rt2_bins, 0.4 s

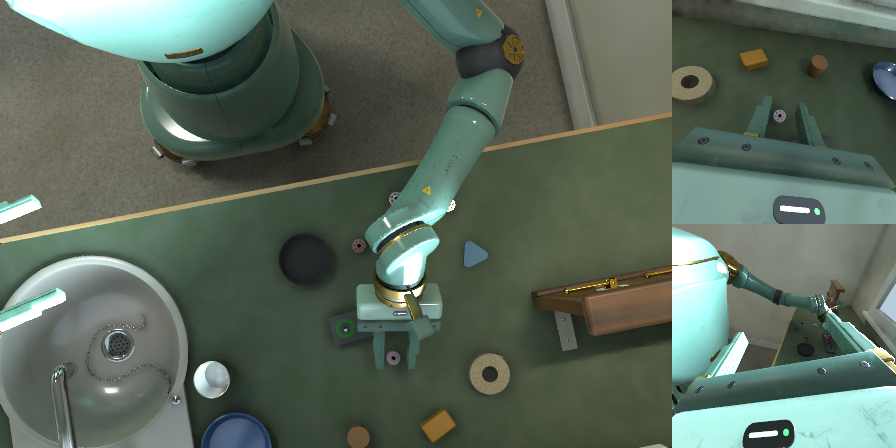R 463 -145 269, -22 97 -7, 92 23 30, 110. L 685 234 51, 78 -13 -61, -17 -98 -1, 34. Camera 551 171 951, -8 2 -100, 19 98 0

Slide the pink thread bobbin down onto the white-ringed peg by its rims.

0 128 128 128 128 128 128 0 130 127 102 128 128 128 190
